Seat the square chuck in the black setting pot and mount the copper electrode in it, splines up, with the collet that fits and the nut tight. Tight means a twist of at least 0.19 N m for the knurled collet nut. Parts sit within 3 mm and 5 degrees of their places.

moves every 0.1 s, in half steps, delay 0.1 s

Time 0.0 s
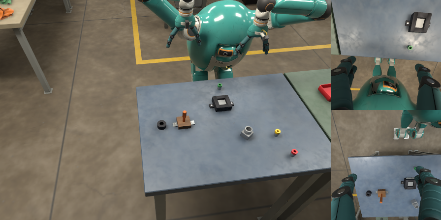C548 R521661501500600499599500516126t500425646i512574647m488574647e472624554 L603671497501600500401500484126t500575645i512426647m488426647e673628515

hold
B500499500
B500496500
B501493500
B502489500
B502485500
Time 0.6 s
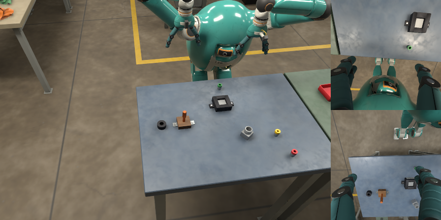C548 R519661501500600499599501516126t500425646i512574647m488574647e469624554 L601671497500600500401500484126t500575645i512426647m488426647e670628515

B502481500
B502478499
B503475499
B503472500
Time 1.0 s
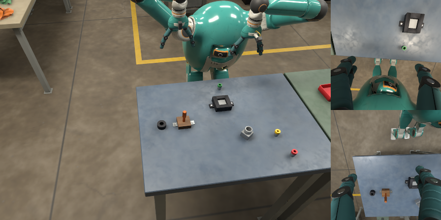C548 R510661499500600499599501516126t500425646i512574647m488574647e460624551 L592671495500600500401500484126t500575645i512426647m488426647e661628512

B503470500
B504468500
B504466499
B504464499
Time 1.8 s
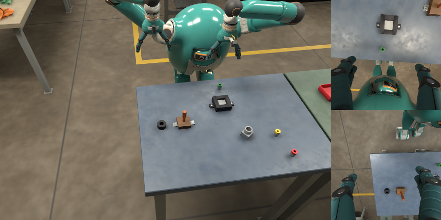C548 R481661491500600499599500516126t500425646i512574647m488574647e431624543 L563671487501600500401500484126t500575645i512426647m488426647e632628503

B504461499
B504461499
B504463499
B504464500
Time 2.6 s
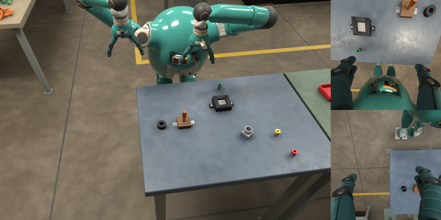C548 R450661483500600499599500516126t500425646i512574647m488574647e401624535 L532671478501600500401501485126t500575645i512426647m488426647e602628495

B503475500
B503478500
B502482500
B501485500
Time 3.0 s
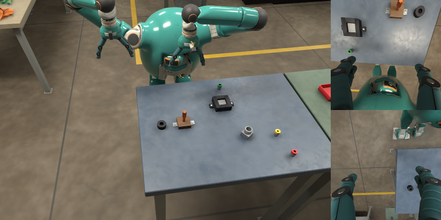C548 R440661480500600499599500515126t500425646i512574647m488574647e392624533 L522671475501600500401501485126t500575645i512426647m488426647e592628492

B501489500
B501492500
hold
hold
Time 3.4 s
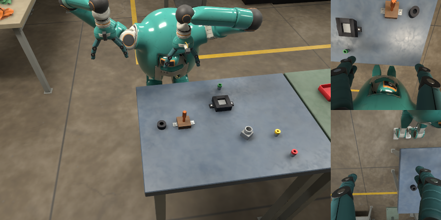C548 R436661479500600499599500515126t500425646i512574647m488574647e388624532 L518671474501600500401501485126t500575645i512426647m488426647e589628491

hold
hold
hold
L502502496t500499500i500501500m500501500
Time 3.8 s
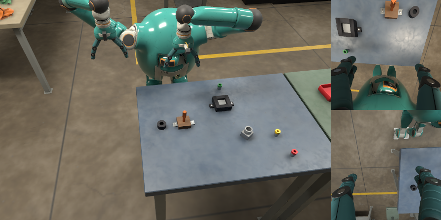C548 R436661479500600499599500515126t500425646i512574647m488574647e388624532 L518671474501600500401500485126t500575645i512426647m488426647e589628492

L517508485500494500500t500491500i500509500m500509500
L535514471500484500500t500488500i500512500m500512500
L554522453500476500500t500489500i500511500m500511500
L568530440500472500500t500492500i500511500m500511500
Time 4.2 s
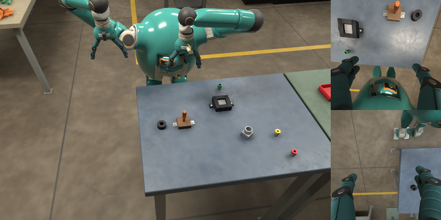C548 R436661479500600499599500515126t500425646i512574647m488574647e388624532 L523673470501600500403500477111t500565646i512437647m488437647e594630492

L576534432500468500500t500494500i500511500m500511500
L578534431500466500500t500494500i500511500m500511500
L580532431500466500500t500494500i500511500m500511500
L580534431498468500500t500493500i500511500m500511500e533520509
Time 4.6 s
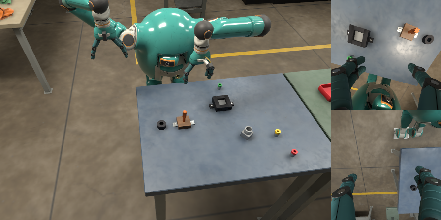C548 R436661479500600499599500515126t500425646i512574647m488574647e388624532 L540680455500600500411500455090t500557646i512449647m488449647e603637493

L578534431498468500500t500492500i500511500m500511500
L578534431500466500500t500492500i500511500m500511500
L580534431500466500500t500491500i500505500m500505500
L580534431498468498500t500491500i500505500m500505500
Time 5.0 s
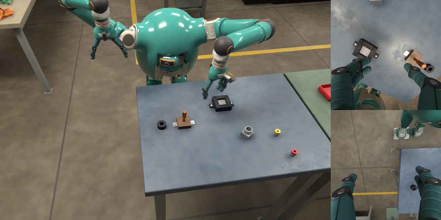C548 R436661479500600499599500515126t500425646i512574647m488574647e388624532 L557688441500600501425500434068t500547646i512462647m488462647e608642494

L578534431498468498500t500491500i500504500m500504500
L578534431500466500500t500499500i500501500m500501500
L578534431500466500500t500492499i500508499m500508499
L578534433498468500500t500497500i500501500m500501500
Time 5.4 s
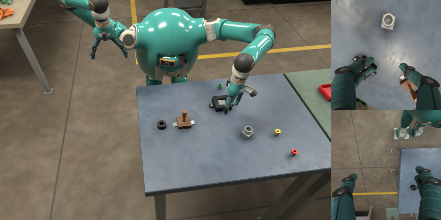C548 R436661479500600499599500515126t500425646i512574647m488574647e388624532 L575695426499600501444500417057t500540646i512466647m488466647e608648490

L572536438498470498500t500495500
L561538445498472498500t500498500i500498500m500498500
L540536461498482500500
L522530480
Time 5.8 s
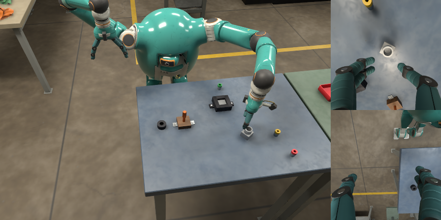C548 R436661479500600499599500515126t500425646i512574647m488574647e388624532 L589703413500600501463500407050t500534646i512467647m488467647e603654485

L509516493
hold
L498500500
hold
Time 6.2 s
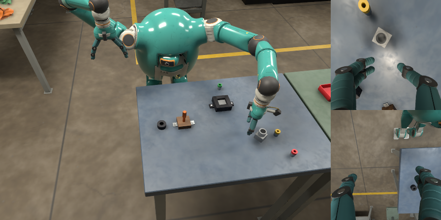C548 R436661479500600499599500515126t500425646i512574647m488574647e388624532 L591706412500600500464500407050t500534646i512467647m488467647e603655485

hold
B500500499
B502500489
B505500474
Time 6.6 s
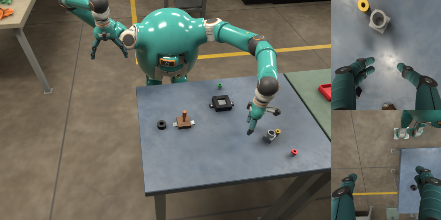C548 R436661479500600499599500515126t500425646i512574647m488574647e388624533 L590706412500600500463500407050t500534646i512467647m488467647e603655484

B506501464
B506501466
B504500481
hold
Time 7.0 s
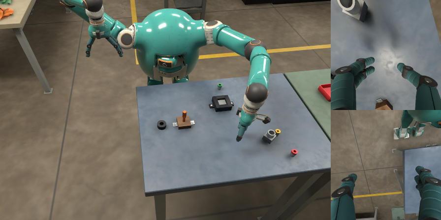C548 R429661483500600499600500506126t500425646i512574647m488574647e386624541 L576706401500600500455500411050t500534646i512467647m488467647e595655473

hold
hold
hold
hold
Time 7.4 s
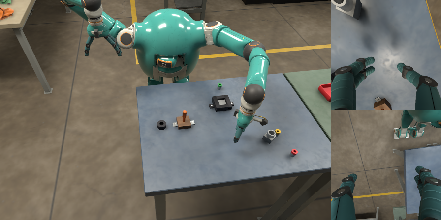C548 R428661483500600499600500506126t500425646i512574647m488574647e386624541 L576706402500600500455500411050t500534646i512467647m488467647e596655473

L520498504500498500500
L543496508500496500500
L569494512500494500500
L585492515500492500500
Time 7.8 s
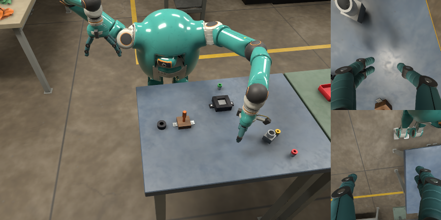C548 R428661483500600499600500506126t500425646i512574647m488574647e386624541 L582705403500600500456500410050t500534646i512467647m488467647e600655476

L595492516500492500500
L595492516500492500500
L583496515500492498500
L567502512500494498500
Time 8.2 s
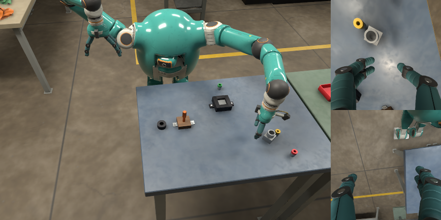C548 R428661483500600499600500506126t500425646i512574647m488574647e386624541 L602704406499600500462500407050t500534646i512467647m488467647e609655481

L545508508
L528512504500498500500
L514510501
hold
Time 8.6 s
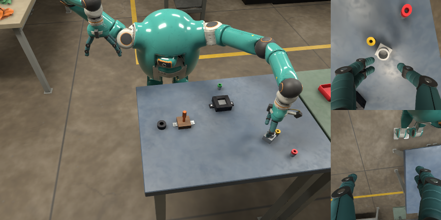C548 R428661483500600499600500506126t500425646i512574647m488574647e386624541 L611706408500600500464500407050t500534646i512467647m488467647e611656482

hold
hold
L502498500500462500500
L506496501500422500500
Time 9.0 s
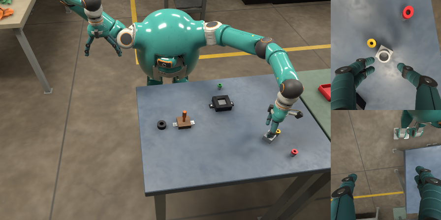C548 R428661483500600499600500506126t500425646i512574647m488574647e386624541 L611706408500600500474500403050t500534646i512467647m488467647e611656482

L508494499500406500500
L506494499502406500500
L506496499502406500500
L508498499500406500500
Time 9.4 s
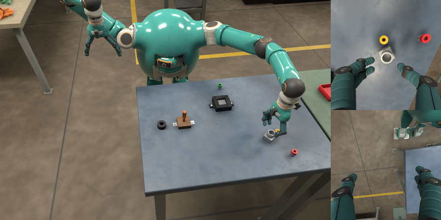C548 R428661483500600499600500506126t500425646i512574647m488574647e386624541 L613705408500600500543500410050t500534646i512467647m488467647e610655482

L508498499500406500500e496490502
L508500501500410500500
L508504499500438500500
L508510499500470500500
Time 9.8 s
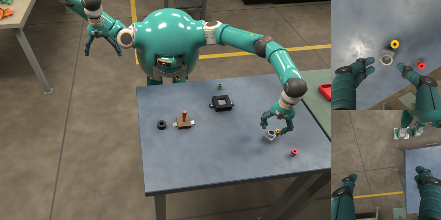C548 R428661483500600499600500506126t500425646i512574647m488574647e386624541 L614705408500600500587500450050t500534646i512467647m488467647e610654482

L504508498500488500500
hold
hold
hold
L500512502t500495500i500505500m500505500
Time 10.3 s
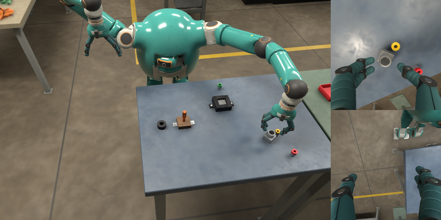C548 R428661483500600499600500506126t500425646i512574647m488574647e386624541 L615706408500600500589500455050t500534646i512467647m488467647e610655481

L500522504
L502526504t500495500i500505500m500505500
L500526502t500494500i500505500m500505500
L500520500t500494500i500505500m500505500
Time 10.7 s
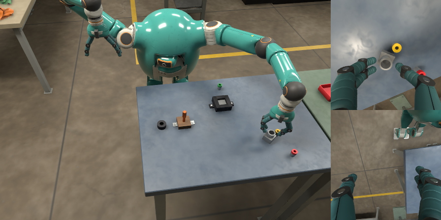C548 R428661483500600499600500506126t500425646i512574647m488574647e386624541 L615710408500600500589500455040t500529646i512472647m488472647e612657482

L500514500t500494500i500505500m500505500
Lt500494500i500505500m500505500
Lt500494500i500505500m500505500
Lt500500499i500505500m500505500
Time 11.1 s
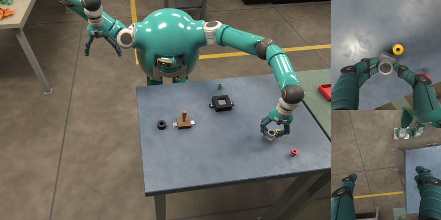C548 R428661483500600499600500506126t500425646i512574647m488574647e386624541 L615713408500600500589500455027t500523646i512478647m488478647e612657483

Lt500501499i500505500m500501500
Lt500497499i500501500m500501500
Lt500489497i500503498m500505498
Lt500485496i500506497m500508497
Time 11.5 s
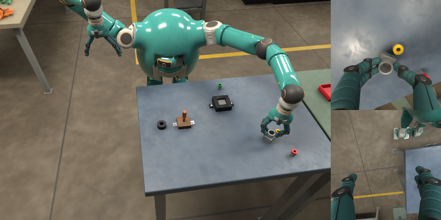C548 R428661483500600499600500506126t500425646i512574647m488574647e386624541 L615713408500600500589500455026t500523646i512481647m488479647e612657483

Lt500488497i500506498
Lt500488496i500508498m500509497
L498500500
L498496500
L498480502500504500500
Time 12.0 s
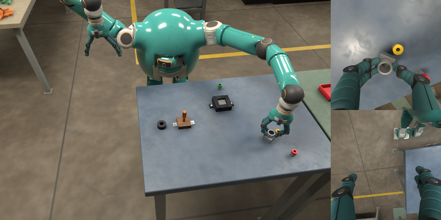C548 R428661483500600499600500506126t500425646i512574647m488574647e386624541 L615713408500600500589500455023t500521646i512481646m488479647e612657482

L495460506500508500500
L487450515500510500500t500487496i500509497m500510497
L478452524500512500500t500486495i500510497m500511497
L469464537500516500500t500484494i500511496m500513496
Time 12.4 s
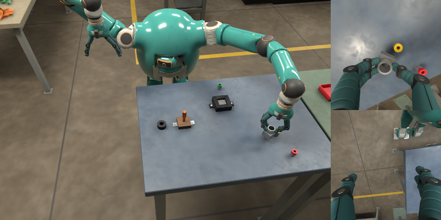C548 R428661483500600499600500506126t500425646i512574647m488574647e386624541 L612704411500600500586500449023t500520646i512481647m488479647e613653485

L460474549500518500500
L449484560500520502500
L438488569500522502500
L431492578502524500500
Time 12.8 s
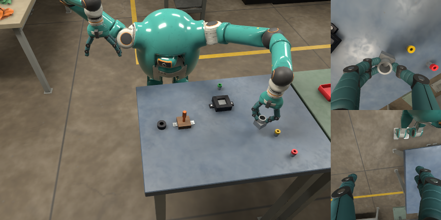C548 R428661483500600499600500506126t500425646i512574647m488574647e386624541 L601701423500600500577499436023t500520646i512481646m488479647e622650495

L429492582502526500500
L428492584502526502500
L428492584502526502500e515486531
L426494584502526502500e510486525
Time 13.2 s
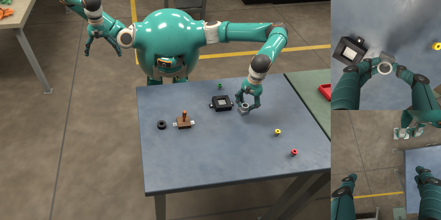C548 R428661483500600499600500506126t500425646i512574647m488574647e386624541 L588700439501600500565499424023t500520646i512481646m488479647e626648501

L429494580502526502500e506488519
L435498573502524500500
L446504562502520500500
L464512541502512502500
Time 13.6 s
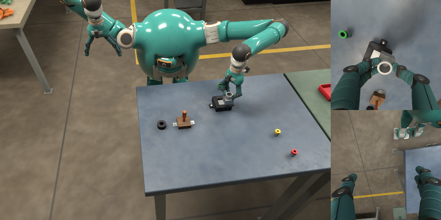C548 R428661483500600499600500506126t500425646i512574647m488574647e386624541 L572700457501600500549499413023t500520646i512481646m488479647e628646506

L482514521
L493510507
hold
hold
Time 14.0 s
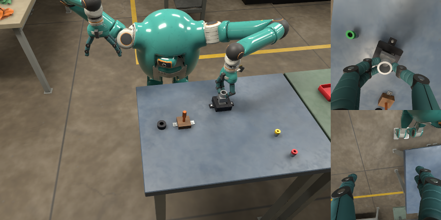C548 R428661483500600499600500506126t500425646i512574647m488574647e386624541 L570703459500600500547500412023t500520646i512481646m488479647e628646506

hold
L502500496500496502500
L505504494498492502500
L504506496
L502506500500498500500
